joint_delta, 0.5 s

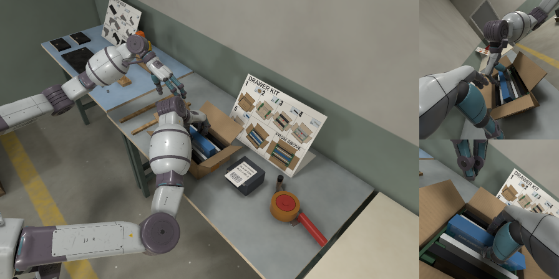R joints 96 26 -57 90 37 -86 48, 887 -55 115, 0 -1 -100, 100 2 0, 29, tips 22 33 153, 30 81 155, 6 82 154. L joints 96 30 -36 73 90 -81 -51, 892 136 224, 16 -23 -96, -18 95 -25, 119, tips 21 14 152, 30 -130 153, 6 -130 154. Torso joints 389. Base. Camera 361 -809 1009, 44 55 -71, 78 -63 0

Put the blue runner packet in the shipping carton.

R492502500500496507500485t502520495i500487496m500494498 L500500500501500500500500t500499500i500500500m500500500 B500500500
